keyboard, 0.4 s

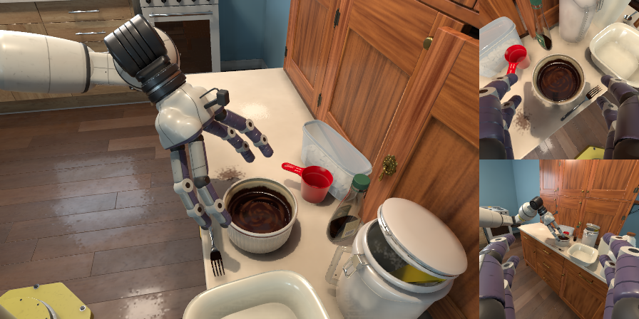R -387 293 -4, 62 11 78, 78 -11 -61, 202, tips 29 -117 235, 29 116 235, -29 116 235, -29 -116 235. L -1 498 475, 55 79 -26, -43 0 -90, 195, tips 29 111 234, 29 -110 235, -29 -110 235, -29 110 235. Camera 631, 1 67 74, 100 -1 0

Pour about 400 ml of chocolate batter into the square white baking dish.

L> d26 f37 s10 x1
